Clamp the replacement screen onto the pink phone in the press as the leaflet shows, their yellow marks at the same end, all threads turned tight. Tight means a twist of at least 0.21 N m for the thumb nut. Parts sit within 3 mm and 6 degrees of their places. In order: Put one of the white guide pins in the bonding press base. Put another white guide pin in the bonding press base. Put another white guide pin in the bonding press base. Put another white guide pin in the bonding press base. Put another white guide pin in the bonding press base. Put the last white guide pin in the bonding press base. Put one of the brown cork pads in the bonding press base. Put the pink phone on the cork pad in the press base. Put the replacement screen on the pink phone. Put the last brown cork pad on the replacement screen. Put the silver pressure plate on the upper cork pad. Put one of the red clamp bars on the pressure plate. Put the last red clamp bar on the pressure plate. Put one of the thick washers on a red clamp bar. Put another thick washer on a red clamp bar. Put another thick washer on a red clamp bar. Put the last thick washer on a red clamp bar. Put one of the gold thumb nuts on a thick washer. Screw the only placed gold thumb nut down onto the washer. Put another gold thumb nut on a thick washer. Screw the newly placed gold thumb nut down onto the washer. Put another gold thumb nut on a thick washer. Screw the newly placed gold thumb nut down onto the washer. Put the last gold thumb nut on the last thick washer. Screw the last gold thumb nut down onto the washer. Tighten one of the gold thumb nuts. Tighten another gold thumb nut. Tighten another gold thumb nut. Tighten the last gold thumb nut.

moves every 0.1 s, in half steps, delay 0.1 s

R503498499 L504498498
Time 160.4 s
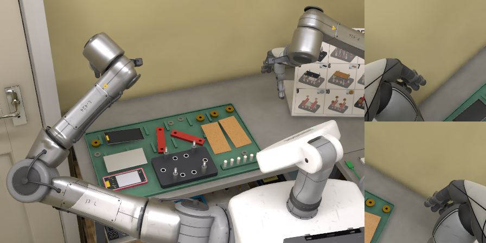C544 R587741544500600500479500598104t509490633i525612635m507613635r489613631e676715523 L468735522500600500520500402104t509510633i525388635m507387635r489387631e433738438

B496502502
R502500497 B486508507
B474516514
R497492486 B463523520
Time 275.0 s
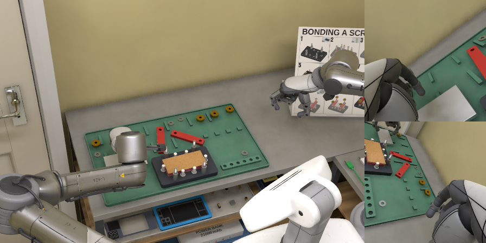C544 R601761534500600500410500543036t514515625i516586627m507547580r489543571e690698467 L479787507494599516534517407039t513488628i517411630m507453580r489457572e430725411

hold
L503506497
L504520495e501508506
L501528496
L498526499498500499500
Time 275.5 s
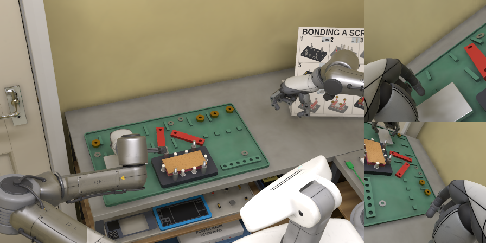C544 R601762533500600500410500543036t514515625i516586627m507547580r489543571e690698466 L480790507494599516534517407039t513488628i517411630m507453580r489457572e430726411

L497520500t501496496i500503496
L498514499t501495495i499504495
L500512500t501495496i499504495
L499508502t500495501i500505500r500500499
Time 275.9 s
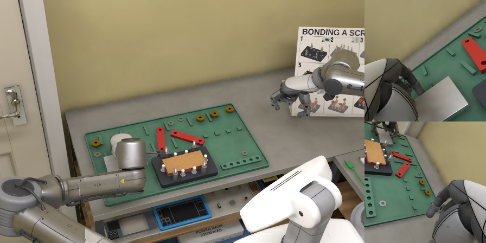C544 R601761533500600500410500543036t514515625i516586627m507547580r489543571e690698466 L480794507495599515534516407035t514484624i516413626m507453580r489457572e430728412

Lt500486501i502516499m500500497r500500497
Lt501474498i504526495
L498508499502500501500t502470495i504528493m500500496r500500497
L498506499t502470493i504527490m500500497r500500497
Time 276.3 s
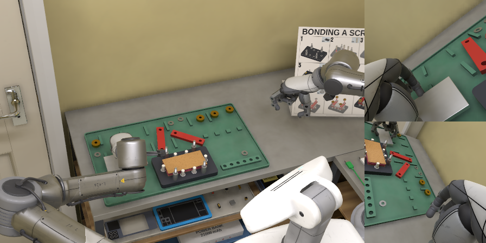C544 R601761533500600500410500543036t514515625i516586627m507547580r489543571e690698467 L480794507495599515533516407033t514484626i516417627m507453577r489456569e430728412

L498504499t502470493m500500497r500500497
L498502499t502471493m500500497r500500497
L500500497t502471493m500500497r500499497
L500498497t502470493m500500497r500499497
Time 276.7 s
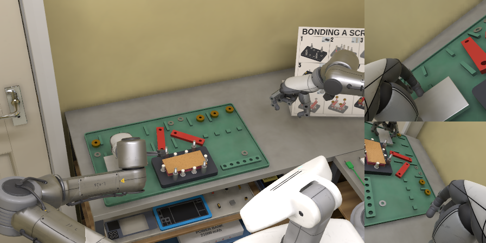C544 R601762534500600500410500543036t514515625i516586627m507547580r489543571e690698467 L480794507495599515533516407033t514484625i516417627m507453573r489456565e430728412

L500494497t502470493m500500497r500499497
L500492497t501470493m500500497r500499497
L500484497t501470493m500499497
L500480497t501471493i504525492r500499499
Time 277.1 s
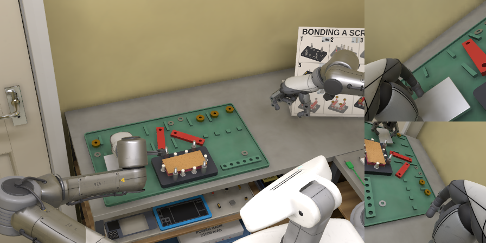C544 R601761533500600500410500543036t514515625i516586627m507547580r489543571e690698466 L480792507495599515534516407031t514483626i516418626m507453569r489455561e430728412

L500460497t501471492i504524493r500499499
L500440497t502470491i504523493e500462497
L508424496500500500500t501470491i503522493e504448501
L527416496496500499500t501470491
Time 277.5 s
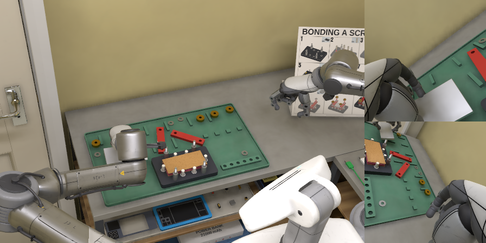C544 R601762533500600500410500543036t514515625i516586627m507547580r489543571e690698466 L480781507495599516534517407032t514484626i518420626m507452568r489454560e430720411

L555428496494500498500t501470491
L590460494490500497500t502470491
L610486492487500497500t501470491e553486574
L617494493488500495500t501470491e563486578
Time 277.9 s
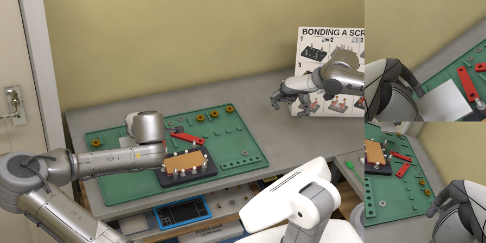C544 R601761533500600500410500543036t514515625i516586627m507547580r489543571e690698466 L495772506497599510534510407032t514484626i517420625m507452568r489454560e435714417

L614498490490500497500t501470491e564492573
L607504489490500497500t501470491e568498569
L584516492491500495500t501470491e558508555
L553538495494500498500t501470491e541522539
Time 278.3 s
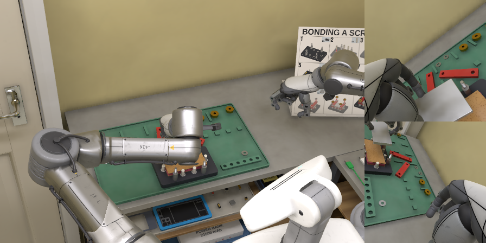C544 R601762534500600500410500543036t514515625i516586627m507547580r489543571e690698466 L521774504499600501534501406032t514484626i517420625m507452568r489454560e451712435

L527546496t501470491
L508538496t501470491
L500522497t501470491i503522494
L498510496t501470491
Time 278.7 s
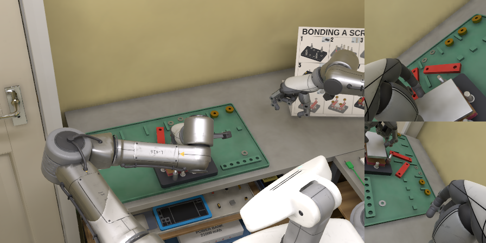C544 R601762534500600500410500543036t514515625i516586627m507547580r489543571e690698466 L524782504500600500534500406032t514484626i517420626m507452568r489454560e454718439

L500500497t501470491
Lt501470491i503523493
Lt501470491
L498496499497498495500t501471491
L497494500490496490500t501471491
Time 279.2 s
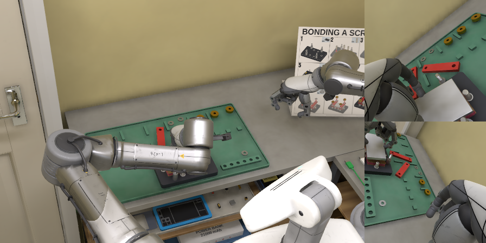C544 R601762534500600500410500543036t514515625i516586627m507547580r489543571e690698466 L524783504500600500534500406031t514483626i518419626m507452568r489454560e454718439

L495494503487496487500t501471491
L495494503486496486500t501471491
L496500502489496488500t501471491
L498508499t501471491
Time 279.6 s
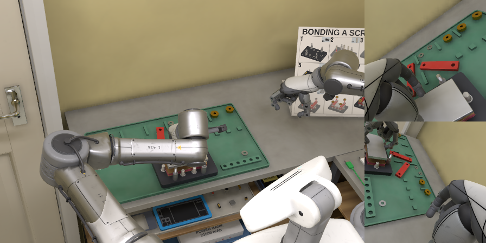C544 R601762534500600500410500543036t514515625i516586627m507547580r489543571e690698466 L524782504509599491537489408031t514483626i518419626m507452568r489454560e452718438

L498512499t501471491
L498510499500500500500t502471491
L500506497t502471491
L498504496t502471491
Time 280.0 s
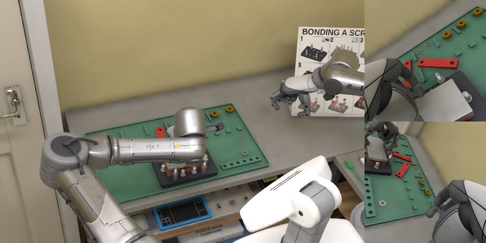C544 R601762534500600500410500543036t514515625i516586627m507547580r489543571e690698466 L524785505511599489537485408031t514483626i518419626m507452568r489454560e452720438

L498502496t502471491
L500502497t502471491
L500502497t502471491
Lt502471490
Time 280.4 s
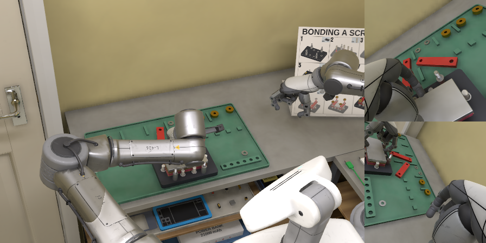C544 R601762534500600500410500543036t514515625i516586627m507547580r489543571e690698466 L524786505511599489537486408031t514483626i518419626m507452568r489454560e452721438

L498500499t502471490
Lt502471491i502523493
Lt502471491
Lt502471491
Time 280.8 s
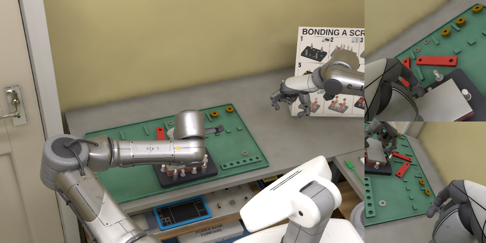C544 R601762534500600500410500543036t514515625i516586627m507547580r489543571e690698466 L524787505511599489537486408031t514483626i518419626m507452568r489454560e452721438

Lt502471491
Rt501503497i500496497 Lt501485497i501512498
Rt501507497i500493497 L500496497499500502500t500500501i500501500
Rt502510498i501491498 Lt500501501i500500501
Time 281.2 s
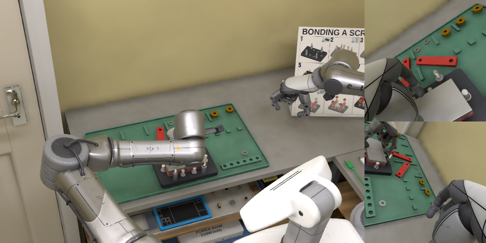C544 R601762534500600500410500543030t514519623i516582624m507547580r489543571e690698466 L524786505511599489537485408032t514483626i517418627m507452568r489454560e453721438

Rt501509499i501490499 Lt500501501i500500501
Ri501494500 Lt500501501i500499502
Rt501503500i501495500 L498496496t499502502i500499502
Rt500502500i500496500 Li500498503
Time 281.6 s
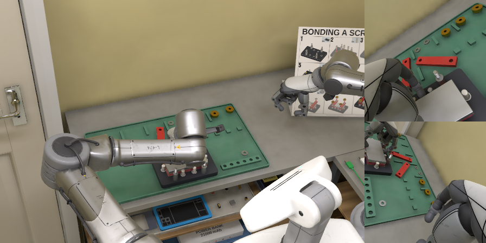C544 R601762534500600500410500543017t516527622i518573624m507547580r489543571e690698466 L524786505511599488537485408035t513485628i517417629m507452568r489454560e453721438

Rt501504500 L500494497
Rt500502499i500498499 L499488502t500501501i501500500
Rt500505499i501494498m500500498r500501498 L499480507502502501500i500499499m500501503r500501503
Rt500502500i500499500m499500500r500501500 L502476523503514503500t501497495i499498497m500501512r500503511e505484504
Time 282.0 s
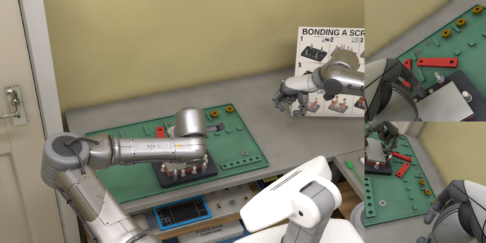C544 R601762534500600500410500543012t516530622i518569623m507547580r489543571e690698466 L524784505511599488537485408036t513486630i518416630m507452568r489454560e453720438

Rt500502500i500498500 L504480542506532502500t502492493i499501494e506490505
Rt500499501i500503501m500500501r500499501 L506488559510548503500t502490493i499506494r500501507e505500504
L507496568513554503500t502492497i501509497
L506498572513558503500i500504499
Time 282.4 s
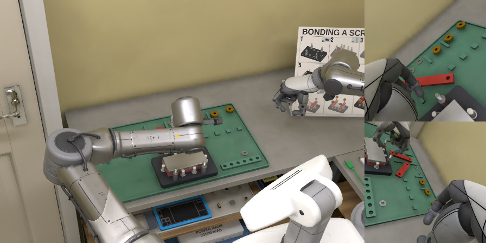C544 R601762533500600500410500543010t517532622i518569623m507547580r489543571e690698467 L525781516505599491511491401025t515477622i516419624m507453580r489457571e454718439

L506498572513558503500i500504500
L505510563512552502500t498506503i500504499
L505526553510540500500t499497501i502512496m500500498r500500497
L501536537508526499500t500503499i500501500m500500501r499500500
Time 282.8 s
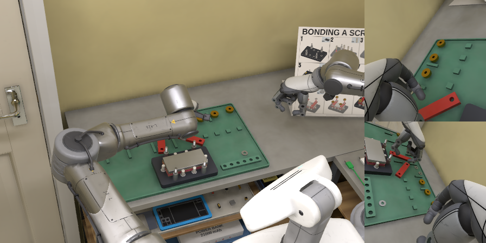C544 R601762534500600500410500543011t516531622i518570624m507547580r489543571e690698466 L527784532500600498469498405021t515478624i518428622m507453579r489457571e459722443

L499536517t500500498i499497501m500500501r500500501
L499524504503502500500t500499499e506518505
L500510497t501496500e505506504
Re493498505 Le505500504
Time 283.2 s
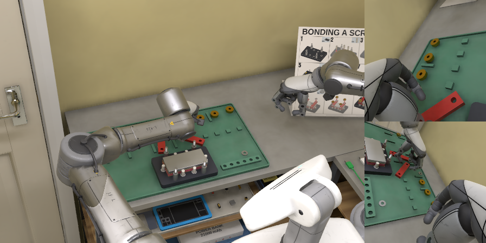C544 R601762534500600500410500543011t516531622i518570624m507547580r489543571e690698466 L527790535500600500464500407020t515475622i517425623m507453580r489457571e460725444

hold
hold
hold
hold
L498514496
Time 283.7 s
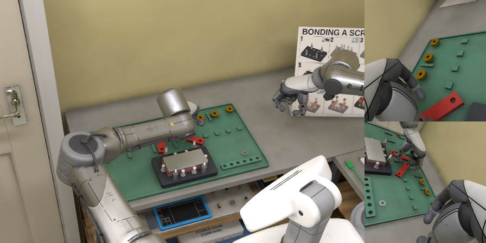C544 R601762534500600500410500543011t516531622i518570624m507547580r489543571e690697466 L527790535500600500464500407018t516474622i517425623m507453580r489457571e460725444

L497528495t500498500i500501501
L497530497t501495500i501504501
L498522499t501495500i501505500
L500514497t501495500i501506500
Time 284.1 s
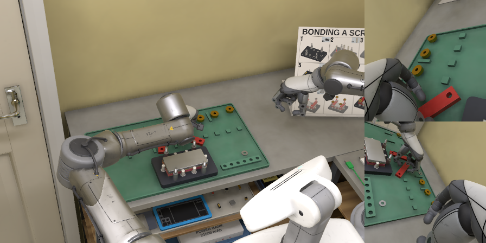C544 R601762534500600500410500543011t516531622i518570624m507547580r489543571e690697466 L527794535500600500465500407016t516472622i518426624m507453580r489457571e460728444

Lt501495500i500506500
Lt500499500i500505500
Lt500498499i500503499
Lt500493498i501507497m500500498r500500498
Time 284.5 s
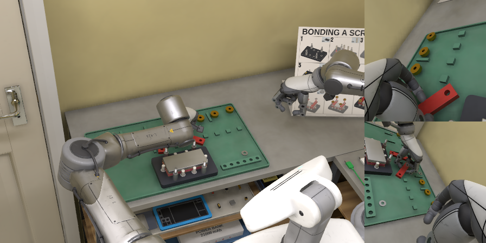C544 R601762533500600500410500543011t516531622i518570624m507547580r489543571e690697466 L527796535500600500465500407010t517468623i518430625m507453580r489457571e460729444

Lt501489496i502510495m500500496r500500497
L499504494t501489497i502511496r500500497
L499502494t501490497i502511496m500500497r500500497
Lt501490497m500500497r500500497
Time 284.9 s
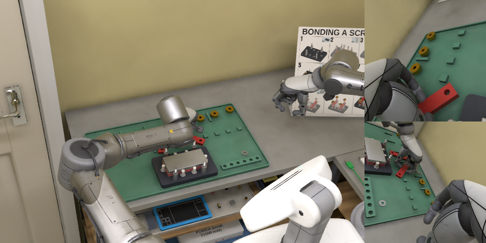C544 R601762534500600500410500543011t516531622i518570624m507547580r489543571e690697466 L527796535500600500465500406008t517466622i518431623m507453577r489457569e460730444

L498498496t501490497m500500497r500500497
L498496496t501490497m500500497r500500497
L498492496t501490497m500500497r500499497
L500480497t501490497m500500497r500499497
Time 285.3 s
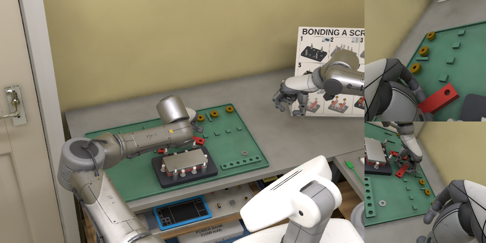C544 R601762534500600500410500543011t516531622i518570624m507547580r489543571e690697466 L526796535500600500465500406008t517466622i518431623m507453573r489456564e460729444

L500464497t501490497m500500497r500499497
L500444497t500490497m500499497r500499498
L498428493500504500500t500490497r500499499
L491420477500518500500t500490497r500498499e484442485
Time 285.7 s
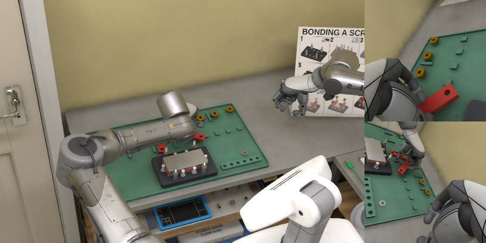C544 R601762534500600500410500543011t516531622i518570624m507547580r489543571e690697466 L527787535500600500464500407008t517466622i518431623m507452569r489455561e459723443

L483426455500534500500t500490497
L473450432500550500500t500490497
L466478412498560499500t500490497
L462496404498566499500t500490497
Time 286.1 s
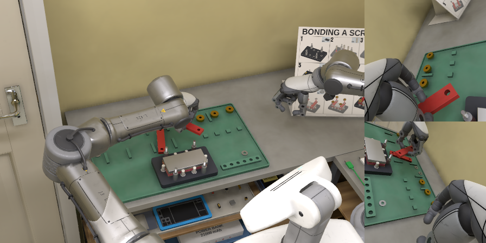C544 R601762533500600500410500543011t516531622i518570624m507547580r489543571e690698466 L523775524500600501439500421008t517466622i518431623m507452568r489453560e449714434

L464500406498566499500t500490497
L467502414498560499500t500490497
L473508426497550500500t500490497e472518472
L481518448497532500500t500490497e484514485
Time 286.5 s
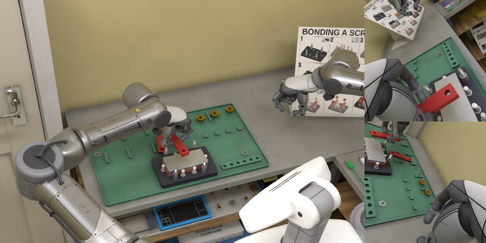C544 R601762533500600500410500543011t516531622i518570624m507547580r489543571e690698466 L515775505500600501410501456008t517466622i518431623m507452568r489453560e439717424

L490522471497514500500t500490497
L496518486t500490497
Lt500490497
Lt500490497
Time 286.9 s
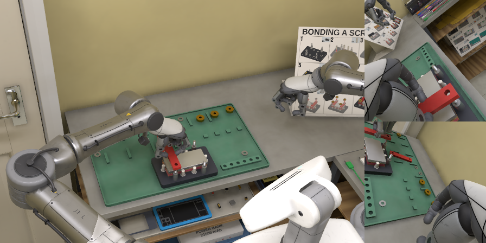C544 R601762534500600500410500543011t516531622i518570624m507547580r489543571e690697466 L513779500500600500406500465008t517466622i518431623m507452568r489453560e438718423

Lt500490497
Lt500490497
L498500499500500497500t500490497
L497504500t500490497
L497506497t500490497
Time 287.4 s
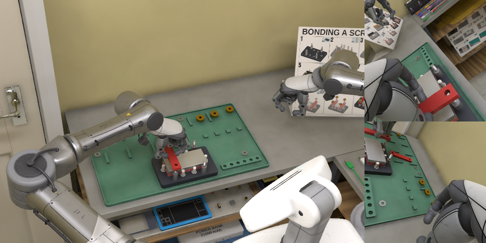C544 R601762534500600500410500543011t516531622i518570624m507547580r489543571e690697466 L513779500501600500406501465008t517466622i518431623m507452568r489453560e438719423

L498506496501500498500t500490497
L500506497t500490497
L500508497t500490497
L500510497t500490497
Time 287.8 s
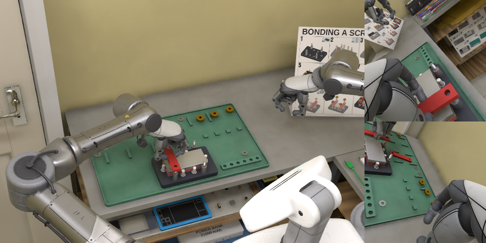C544 R601762534500600500410500543011t516531622i518570624m507547580r489543571e690697466 L513781500502600500406502465008t517466622i518431623m507452568r489453560e438720422

L500514497t500490497
L498516499t500490497
L498514499t500490497
L500510497t500490497
